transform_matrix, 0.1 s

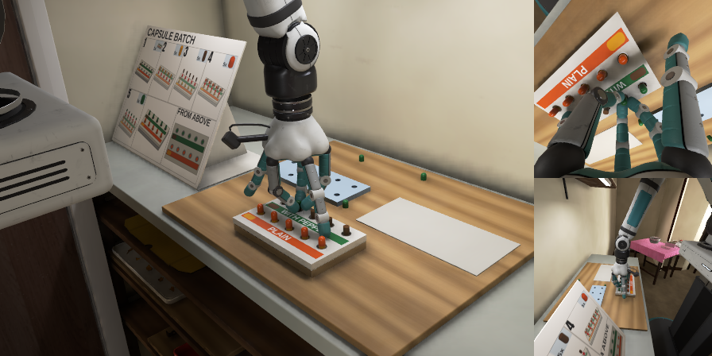R 492 12 50, 1 0 -100, 100 0 1, 5, tips 0 -10 146, 95 -31 144, 8 9 146, -7 7 145, -92 -30 144. Base. Camera 2 -589 451, 53 74 -41, 79 -61 -8
matrix: 0.001 1.000 0.006 0.492 1.000 -0.001 0.003 0.012 0.003 0.006 -1.000 0.050; gripper: 0.005; thumb: 0.000 -0.010 0.146; index: 0.095 -0.031 0.144; middle: 0.008 0.009 0.146; ring: -0.007 0.007 0.145; little: -0.092 -0.030 0.144
base: 0.000 0.000 0.000

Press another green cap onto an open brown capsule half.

matrix: 0.001 1.000 0.001 0.492 1.000 -0.001 0.001 0.012 0.001 0.001 -1.000 0.048; gripper: 0.000; thumb: 0.000 -0.007 0.144; index: 0.094 -0.031 0.144; middle: 0.006 0.007 0.144; ring: -0.005 0.005 0.143
